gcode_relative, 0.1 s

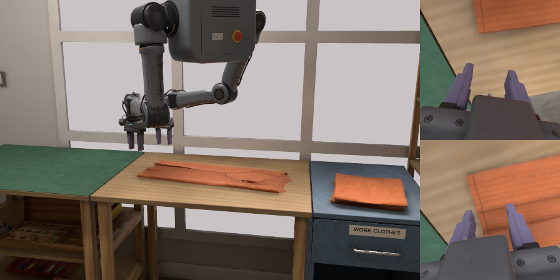R 490 -92 924, -3 -2 -100, -85 -52 4, 48. L 369 138 959, -3 -1 -100, -97 -24 3, 49. Base. Camera -1372 1098 1478, 76 -61 -24, -62 -78 0

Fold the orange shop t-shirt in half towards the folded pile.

T1 G91 G1 X4.9 Y1.4 Z-6.3 A-0.1 B0.1 C-0.1 S51.0
T2 G91 G1 X6.5 Y-9.9 Z-7.4 A-0.4 B0.5 C2.6 S49.3
